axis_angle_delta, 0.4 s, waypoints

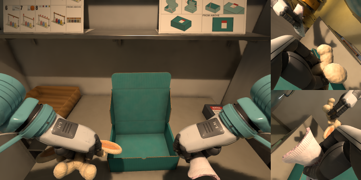R 314 -128 304, 17 0 -98, 3 100 1, 7, tips 16 23 124, 20 43 123, 4 47 125. L 315 124 302, 17 1 -99, -4 100 0, 12, tips 15 -23 124, 22 -49 125, 3 -50 126. Base. Head 0 32. Camera 131 1 615, 85 0 -52, 0 -100 0

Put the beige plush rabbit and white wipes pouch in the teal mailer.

right position: 0.0 -0.1 0.0; rotation: 0.90 -0.43 0.04 0.1; gripper: 0.0; thumb: 0.1 0.9 -0.2; index: 0.0 -0.3 -0.1; middle: 0.0 -0.3 -0.2
left position: 0.0 -0.1 0.0; rotation: 0.90 -0.44 0.03 0.1; gripper: 0.0; thumb: 0.1 -1.5 -0.3; index: -0.1 0.8 -0.3; middle: 0.1 0.6 -0.3
base: 0.0 0.9 0.0
head: -0.1 0.0
